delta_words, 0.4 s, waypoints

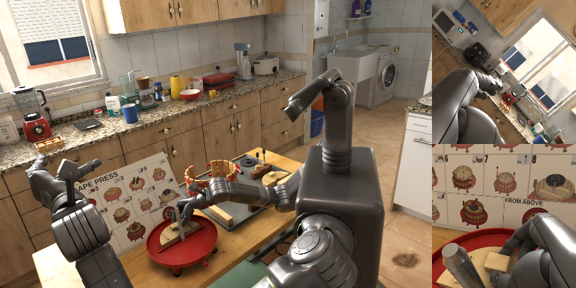R -218 715 894, -53 75 -39, -60 0 80, 10, tips 15 30 124, 15 63 125, 6 45 63, -10 42 56, -22 41 51. L -345 269 573, 1 -2 100, 99 16 0, 96, tips 15 12 123, 21 -106 124, 4 -106 125, -13 -107 122, -28 -104 102. Base. Camera 1622, -4 41 91, 100 10 0

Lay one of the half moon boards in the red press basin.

R down 5 cw 1 close 10t501515495i502486495m500500500r500500500l500500500 L left 1 tipaway 0 B500500500
